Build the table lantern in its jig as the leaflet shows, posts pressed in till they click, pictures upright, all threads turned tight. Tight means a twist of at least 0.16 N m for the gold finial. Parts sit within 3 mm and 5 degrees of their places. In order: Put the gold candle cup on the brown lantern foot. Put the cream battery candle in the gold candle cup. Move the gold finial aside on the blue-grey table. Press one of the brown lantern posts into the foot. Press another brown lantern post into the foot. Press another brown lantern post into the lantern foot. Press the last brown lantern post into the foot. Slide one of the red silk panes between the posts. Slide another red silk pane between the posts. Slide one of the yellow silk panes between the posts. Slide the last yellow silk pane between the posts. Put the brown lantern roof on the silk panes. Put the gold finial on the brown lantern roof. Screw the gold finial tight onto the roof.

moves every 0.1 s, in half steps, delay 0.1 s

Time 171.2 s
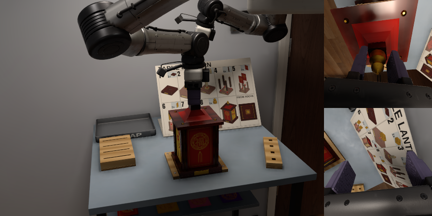C521 R529567570471594518514486598094e612550596 L521590497500600500493500600038e467527438

L500500500502390501500
L501500498500390500500
L500502500500390500500
L499502502502388501500
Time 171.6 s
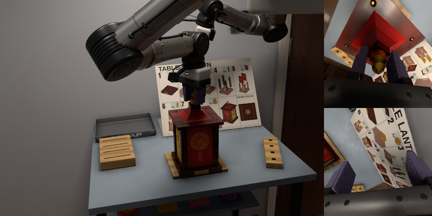C521 R529567570471594518514486598094e612550596 L521590497500600500431500572038e472535432

L500502500500388500500
L501500498500388500500
L502500501500390500500e540542479
L502500501502390501500
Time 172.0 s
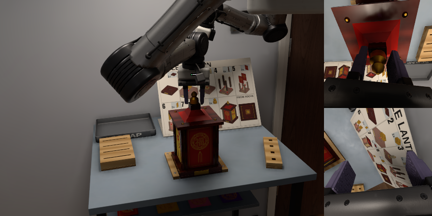C521 R529567571471594518514486598094e612550596 L521590497500600500400500500038e480545426

L499500502502390501500
L500500500500390500500
L500500500500390500500
L500502500500388500500e556540488
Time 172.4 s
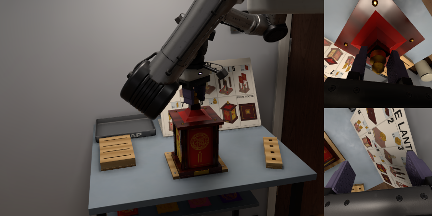C521 R529567571471594518514486598094e612549596 L521590497500600500430500428038e490554422

L500502500500388500500
L500500500500392500500
L502500501501404502500
L502500501499420502500
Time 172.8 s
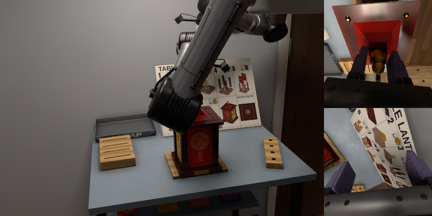C521 R529567571471594518514486598094e612549596 L521591497500600500510500401038e506565419

L500500500500452500500
hold
hold
hold
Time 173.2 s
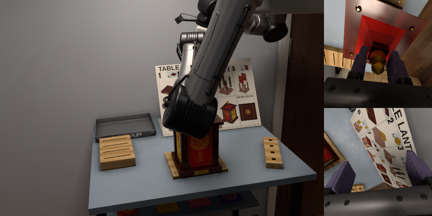C521 R529567571471594518514486598094e612549596 L521591497500600500531500405038e510567419

hold
L500498500500500500462
hold
hold
hold
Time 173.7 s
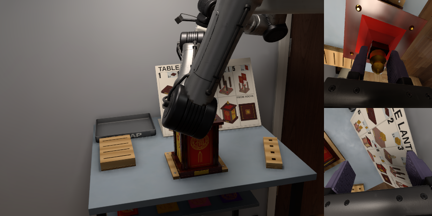C521 R529567571471594518514486598094e612549596 L521590497500600500531500405038e510567419

hold
hold
hold
hold
L500500500500506500500
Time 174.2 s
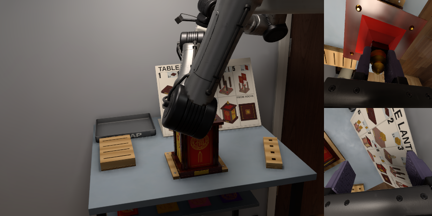C521 R529567571471594518514486598094e612549596 L521590497500600500531500405027e510567419

L500500500500532500500e471486500
L500500500500562500500
L498500499500588500500
L500500500500602500500
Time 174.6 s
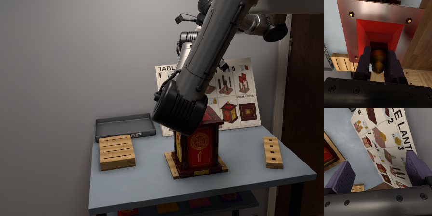C521 R529567571471594518514486598094e612549596 L521590497500600500492500400027e502563419

L500500500500610500500e432456511
L500500500500612500500
L500500500500612500500
L500500500500610500500
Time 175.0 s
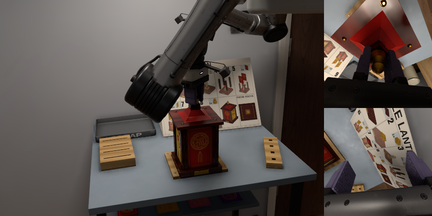C521 R529567571471594518514486598094e612549596 L521590497500600500430500429027e492556421

L500500500500612500500
L500500500499612502500e449452524
L500500500499610502500
L500500500500612500500
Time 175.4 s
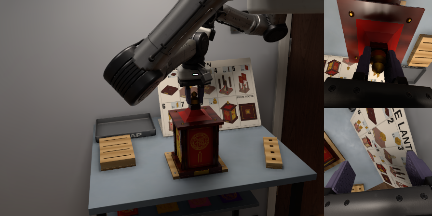C521 R529567571471594518514486598094e612549596 L521590497500600500401500511027e479544426

L500500500500612500500
L500500500499612502500
L500500500499612502500
L500500500500610500500
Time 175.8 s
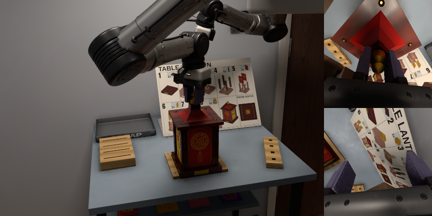C521 R529567571471594518514486598094e612549596 L520590497500600500440499580027e471534432

L500500500498610499500e470446537
L500500500500610500500
L500500500500612500500
L500500500500612500500
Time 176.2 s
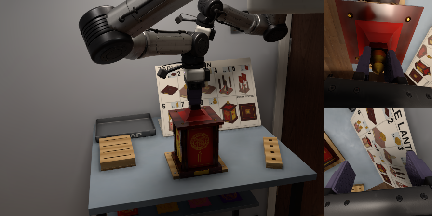C521 R529567571471594518514486598094e612549596 L520591497500600500515500599027e466523439

L500500500500612500500
L500500500499610502500
L500500500499612502500
L500500500500608500500
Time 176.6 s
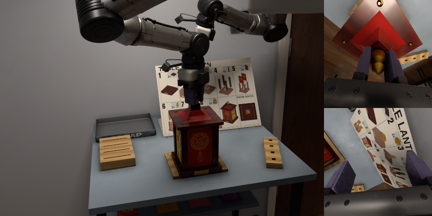C521 R529567571471594518514486598094e612549596 L520591497500600500575500566027e463515446

L500500500498598499500
L500500500498580501500
L500500500500548500500
L500500500500518500500
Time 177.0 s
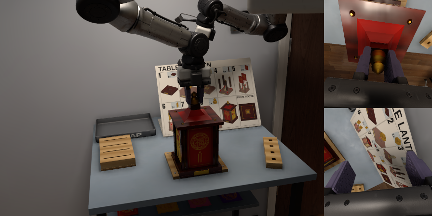C521 R529567571471594518514486598094e612549596 L520591497500600500600500505027e462504455

hold
hold
L500500500500500500511
hold
hold
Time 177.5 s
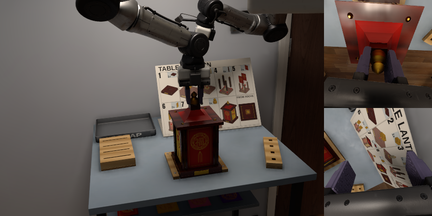C521 R529567571471594518514486598094e612549596 L520591496500600500600500503027e462504456

hold
hold
hold
L500500500500494500500
L500500500500466500500
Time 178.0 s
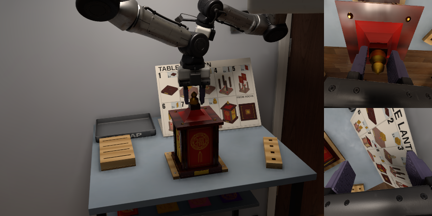C521 R529567571471594518514486598094e612549596 L520591497500600500600500503038e462504455

L500500500500434500500
L502500501500406500500
L500502500500390500500
L500502500502384501500
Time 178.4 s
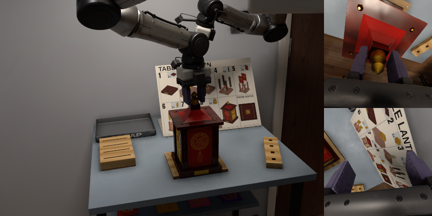C521 R529567571471594518514486598094e612549596 L521590497500600500585500553038e463513448

L500500500502382501500
L500500500500382500500
L500500500500382500500
L500502500500382500500
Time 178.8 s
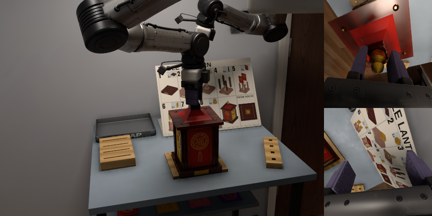C521 R529567571471594518514486598094e612549596 L520591497500600500517500599038e467525438

L500502500500382500500
L500502500500382500500
L500500500500382500500
L502500501500384500500e533548472
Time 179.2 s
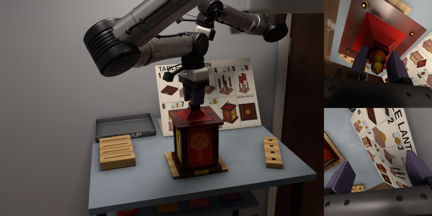C521 R529567571471594518514486598094e612549596 L520591497500600500436500577038e473536430

L500500500499382502500
L500500500501382502500
L500500500502384501500
L502500501502382501500
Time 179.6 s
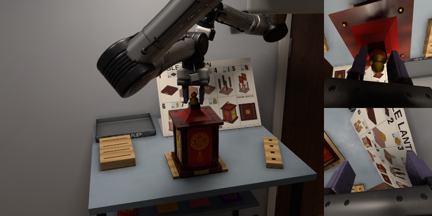C521 R529567571471594518514486598094e612549596 L520591497499600500400499503038e481547425

L500500500500384500500e548544481
L502502501500396500500
L500502500500414500500
L500500500500450500500
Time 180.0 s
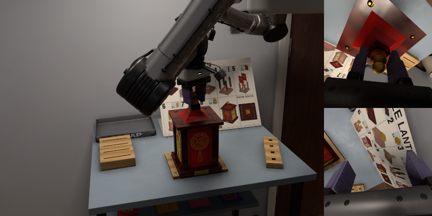C521 R529567571471594518514486598094e612549596 L520591497500600500422500437038e489553422

L500500500500482500500
hold
L500500500
hold
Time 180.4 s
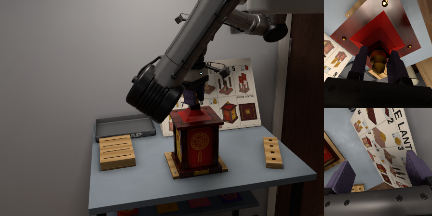C521 R529567571471594518514486598094e612549596 L521591497500600500438500421038e493556421

hold
L498498499502500501462
hold
L501500498500500500500
hold
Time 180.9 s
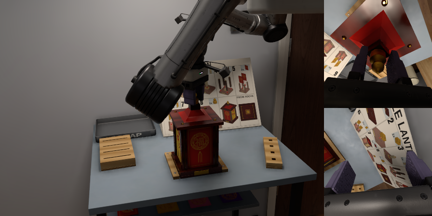C521 R529567570471594518514486598094e612549596 L520590496500600501438500421028e492556420

L500500500
hold
L500500500500506500500
L500500500500534500500
L500500500500566500500
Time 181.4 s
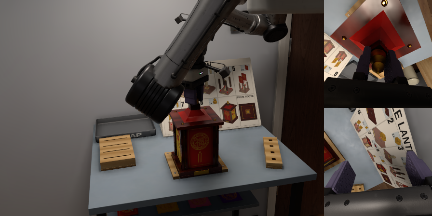C521 R529567571471594518514486598094e612549596 L520590496500600500437500422027e492556420

L500500500500592500500e451460519
L500500500499610502500
L500500500498618501500
L500500500498618501500
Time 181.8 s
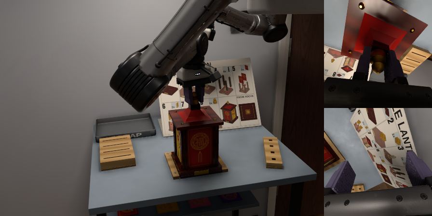C521 R529567571471594518514486598094e612550597 L520590497500600501402500483027e481546425

L500500500500618500500
L500500500500618500500
L500500500500618500500
L500500500500618500500e462442535
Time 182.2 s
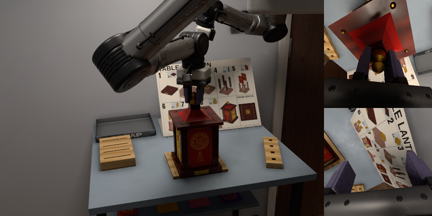C521 R529567571471594518514486598094e612550596 L520590497500600500422500563027e473536431

L500500500499618502500
L498500499499618502500
L500500500500618500500
L500500500500618500500
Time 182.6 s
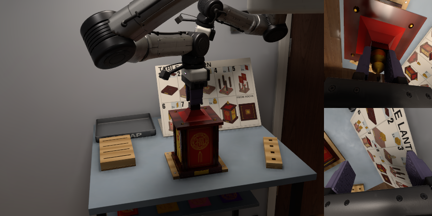C521 R529567571471594518514486598094e612549596 L520590496500600500486500599027e467527437

L500500500499618502500
L500500500499616502500
L500500500498618499500
L499498502498616499500
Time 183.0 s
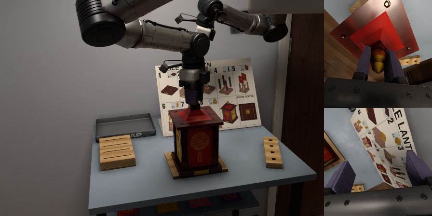C521 R529567571471594518514486598094e612549596 L520591496499600501572500569027e463513448

L500498500500604500500
L500498500500588500500
L500498500500554500500
hold
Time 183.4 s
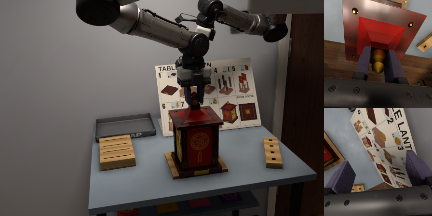C521 R529567570471594518514486598094e612549596 L520591496500600500600500507028e462504455

hold
hold
hold
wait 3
L500498500500526500500
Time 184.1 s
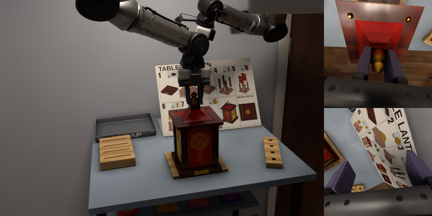C521 R529567570471594518514486598094e612549596 L520591496500600500600500504027e462504455

L500498500500554500500e500492506
L500498500500574500500e500484513
L500498500499582502500
L500498500499582502500
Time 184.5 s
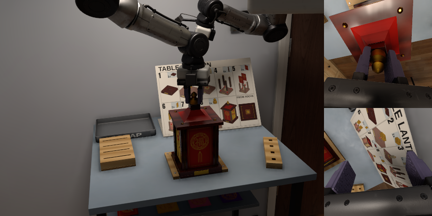C521 R529567570471594518514486598094e612549596 L520590496500600501594500466028e462502457

L499498502500568500500e505466531
L498498499500540500500
hold
hold
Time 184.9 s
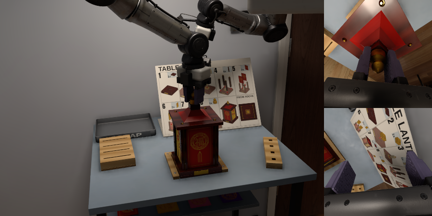C521 R529567570471594518514486598094e612549596 L520590496500600501574500432027e463496463

hold
L500500500500502500523
hold
hold
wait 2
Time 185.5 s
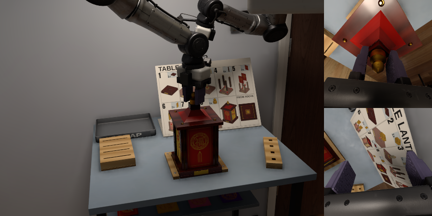C521 R529567571471594518514486598094e612549596 L520590496500600501573501432043e463495464

hold
hold
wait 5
L500476500
L500452500
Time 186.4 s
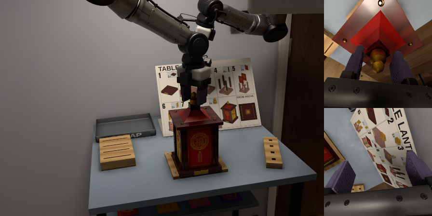C521 R529567571471594518514486598094e612549596 L521589496500600501573500432050e463494464

L500430500501500502500
L500422500505500504509
L499424502513500506500
L497436503522500509516
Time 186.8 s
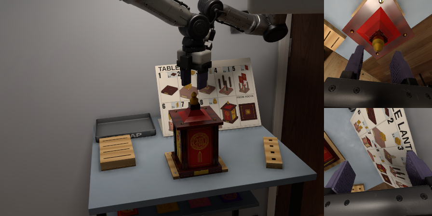C521 R529567571471594518514486598094e612549596 L520575497498600503573504432050e462485463

L498456506528500511500
L498472506529500513520
L498482506524500509500
L499486504519500508500
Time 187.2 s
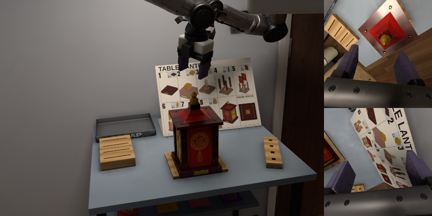C521 R529567571471594518514486598094e612549596 L520566498490596524572524435070e460481457

hold
hold
hold
hold
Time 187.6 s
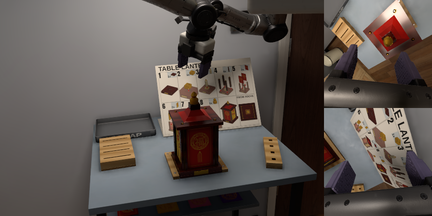C521 R529567571471594518514486598094e612549596 L520565498488595528571528436070e460482456

hold
hold
hold
hold
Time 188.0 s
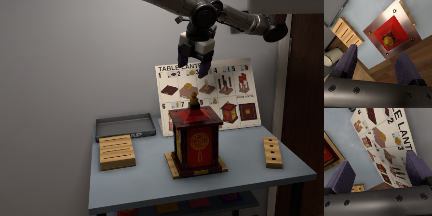C521 R529567571471594518514486598094e612549596 L520565498488595528571528436070e460482456

hold
